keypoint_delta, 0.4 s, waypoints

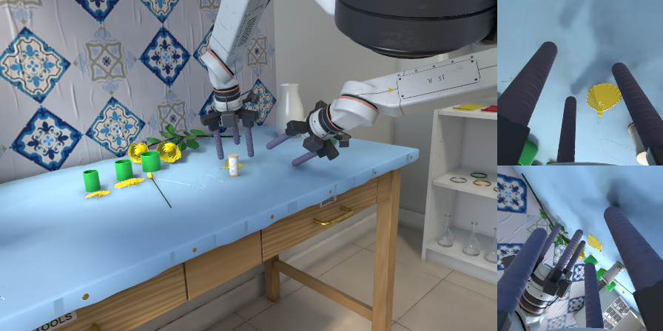R 79 246 955, -57 50 65, 51 84 -20, 79. L -48 265 1028, 7 95 30, 84 11 -53, 76. Camera 296, -2 29 96, 100 5 0

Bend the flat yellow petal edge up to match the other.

R500500500 L507506498
